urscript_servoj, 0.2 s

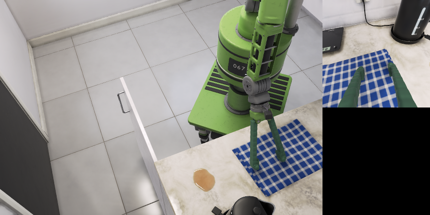R joints -13 41 129 146 29 9, 617 219 951, 47 39 -79, 64 -77 0, 90. Torso joints 103. Camera 1266 141 2095, -52 -30 -80, -41 91 -8
servoj([-0.2304, 0.7179, 2.2540, 2.5421, 0.5136, 0.1603])
rq_move(91)
set_torso([0.103])

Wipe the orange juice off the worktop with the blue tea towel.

servoj([-0.2310, 0.7308, 2.2515, 2.5547, 0.5222, 0.1469])
